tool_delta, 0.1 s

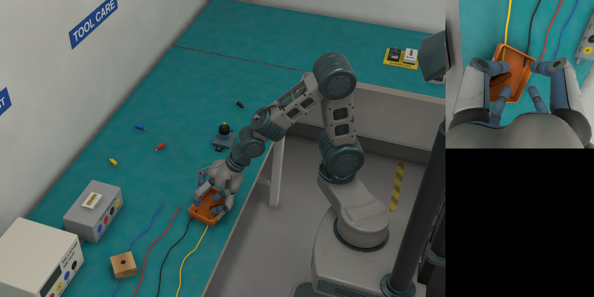R -42 1229 1186, -48 88 0, -54 -29 79, 60, tips 0 -40 158, 39 0 158, 0 39 158, -39 0 158. Camera 1275, 0 65 76, 100 0 0

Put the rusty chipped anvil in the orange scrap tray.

R501501490500500500501t500500500i500500500m500500500r500500500
